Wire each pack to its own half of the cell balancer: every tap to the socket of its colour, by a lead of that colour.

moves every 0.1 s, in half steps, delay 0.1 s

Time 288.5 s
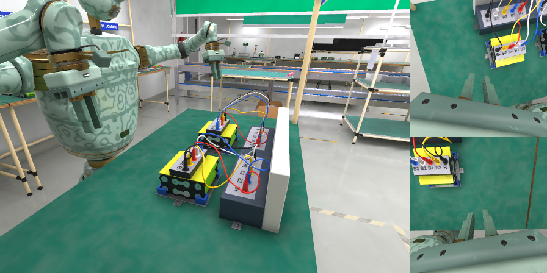C524 R433547364515599498487500401020e366521334 L509542518521596480432500427019e462514587

L427494531513470515512
L429508531509476513500
L437522528506484510500
L453528519
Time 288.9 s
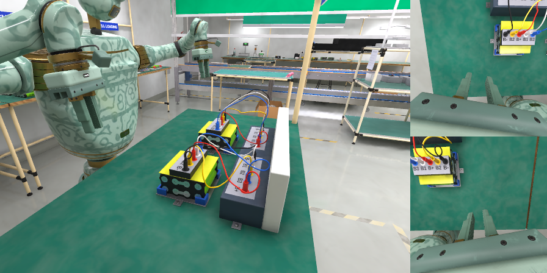C524 R433547364515599498487500401020e366521334 L494543525515598491448500415031e457512590

L469528513
L487516506
L496504501
hold
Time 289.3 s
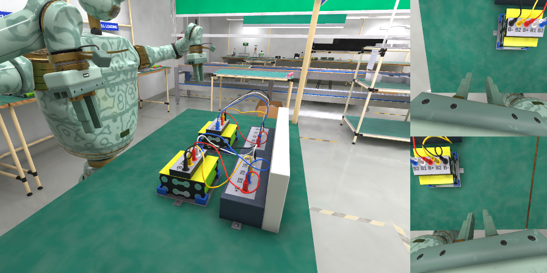C524 R433547364515599498487500401020e366521334 L489547527513599492449500414031e452515594

hold
L500500500500498500500
hold
hold
hold
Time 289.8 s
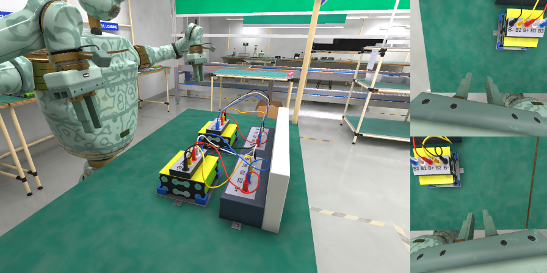C524 R433547364515599498487500401020e366521334 L489547527513599492450500414031e452515594

hold
hold
hold
hold
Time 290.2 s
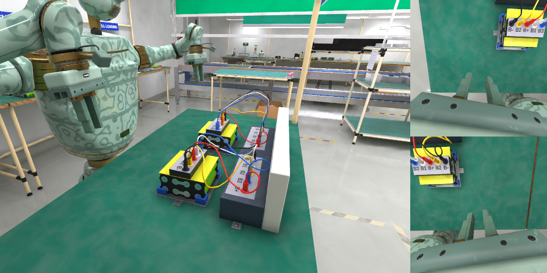C524 R433547364515599498487500401020e366521334 L489547527513599492450500414031e452515594

hold
hold
hold
hold
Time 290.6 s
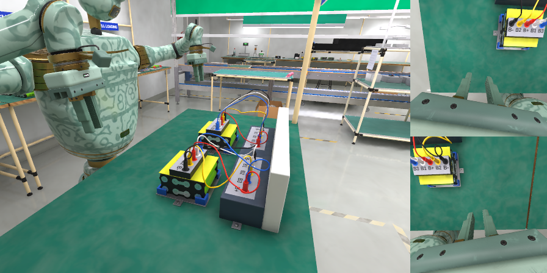C524 R433547364515599498487500401020e366521334 L489547527513599492450500414031e452515594

done
